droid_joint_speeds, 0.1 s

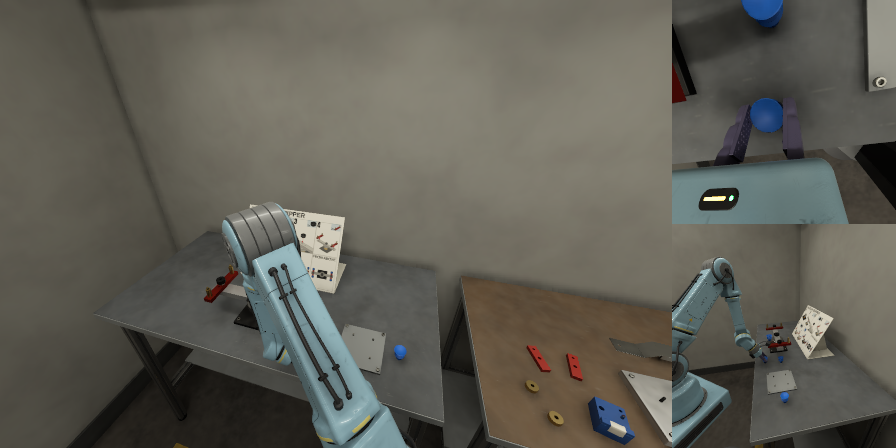R joints -2 42 -6 137 -139 34 -5, 460 -101 35, 31 -45 -84, -82 -58 1, 35. Torso joints 584. Base. Camera 11 129 747, 68 -54 -50, -62 -79 0

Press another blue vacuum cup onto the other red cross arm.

[-0.08, -0.16, -0.04, 0.08, 0.14, -0.07, -0.08, 0.51, 0.001, 0.000, 0.000, 0.00]
